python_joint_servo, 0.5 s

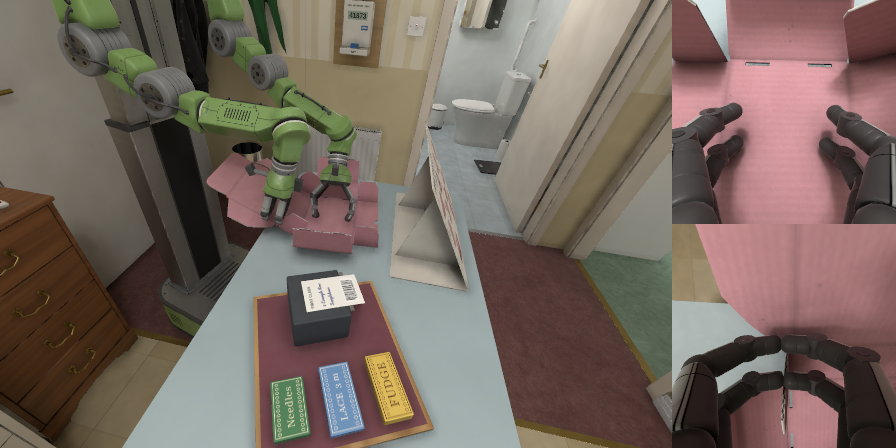R joints -11 -9 61 37 42 -126 -55, 453 -136 69, -19 -7 -98, -34 94 0, 0, tips 19 -8 130, 18 5 130, -18 6 128, -18 -8 129. L joints -7 -1 53 22 57 -72 32, 555 4 28, 20 -56 -81, -94 -34 0, 80, tips 19 48 147, 18 -48 147, -18 -50 147, -18 46 147. Torso joints 807. Base. Camera 867 -658 553, -32 73 -61, 89 45 6
right.servo_j([-0.187, -0.159, 1.067, 0.650, 0.740, -2.199, -0.955])
right.gripper.move(0.000)
right.move_thumb(0.019, -0.008, 0.130)
right.move_index(0.018, 0.005, 0.130)
right.move_middle(-0.018, 0.006, 0.128)
right.move_ring(-0.018, -0.008, 0.129)
left.servo_j([-0.123, -0.024, 0.926, 0.382, 0.995, -1.258, 0.563])
left.gripper.move(0.080)
left.move_thumb(0.019, 0.048, 0.147)
left.move_index(0.018, -0.048, 0.147)
left.move_middle(-0.018, -0.050, 0.147)
left.move_ring(-0.018, 0.046, 0.147)
torso.move(0.807)
base.move(0.000, 0.000, 0.000)

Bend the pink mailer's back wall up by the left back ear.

right.servo_j([-0.208, 0.244, 0.838, 0.381, 0.747, -2.227, -0.921])
right.move_thumb(0.019, -0.006, 0.130)
right.move_index(0.018, 0.003, 0.129)
right.move_middle(-0.018, 0.007, 0.129)
right.move_ring(-0.018, -0.007, 0.129)
left.servo_j([-0.124, 0.010, 0.856, 0.366, 0.996, -1.220, 0.507])
left.move_middle(-0.018, -0.057, 0.147)
left.move_ring(-0.018, 0.045, 0.149)
torso.move(0.805)
